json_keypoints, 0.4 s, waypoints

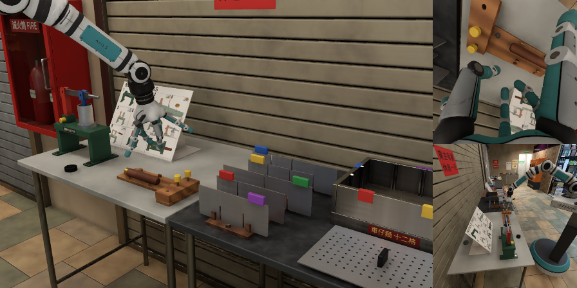R 645 390 168, 16 17 -97, -39 91 10, 38, tips 0 -27 147, 110 -36 132, 16 22 147, -16 22 147, -113 -37 129. Base. Camera 815 -1001 615, 2 95 -31, 100 -3 -2
{"arm": {"points": [625.2, 369.8, 284.5, 656.0, 364.0, 165.0, 633.2, 417.0, 170.7], "thumb": [0.0, -26.9, 146.8], "index": [110.1, -35.8, 131.7], "middle": [15.6, 21.9, 146.6], "ring": [-15.8, 22.1, 146.7], "little": [-113.0, -36.9, 128.9]}, "base": [0.0, 0.0, 0.000]}

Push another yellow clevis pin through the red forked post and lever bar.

{"arm": {"points": [671.5, 283.0, 231.6, 716.8, 279.4, 116.8, 683.3, 327.1, 116.9], "thumb": [0.0, -27.0, 146.8], "index": [113.5, -36.8, 128.2], "middle": [15.7, 22.3, 146.7], "ring": [-16.0, 22.1, 146.6], "little": [-113.2, -36.4, 128.5]}, "base": [0.1, 0.1, 0.000]}
